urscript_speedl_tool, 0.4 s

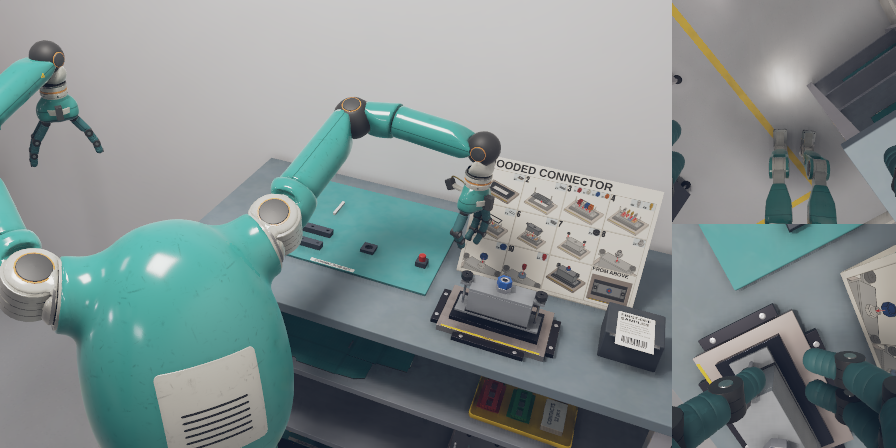R 333 866 1274, 0 100 0, 73 0 69, 24, tips 0 -21 144, 12 20 145, -12 21 146. L -613 758 1429, 0 100 0, 89 0 46, 126, tips 0 75 145, 12 -74 147, -12 -74 147. Base. Camera 1031, 2 55 84, 100 -4 0

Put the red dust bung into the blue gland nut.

speedl(in_tool([0.250, 0.033, 0.016, 0.00, -0.01, 0.03]), a=5) # right
rq_move(192) # right
set_thumb([0.000, -0.010, 0.004]) # right
set_index([0.000, 0.008, 0.003]) # right
set_middle([0.000, 0.005, 0.004]) # right
speedl(in_tool([0.000, 0.000, 0.000, 0.00, 0.00, 0.00]), a=5) # left
rq_move(0) # left
set_thumb([0.000, 0.000, 0.000]) # left
set_index([0.000, 0.000, 0.000]) # left
set_middle([0.000, 0.000, 0.000]) # left
set_base([0.000, 0.000, 0.000])
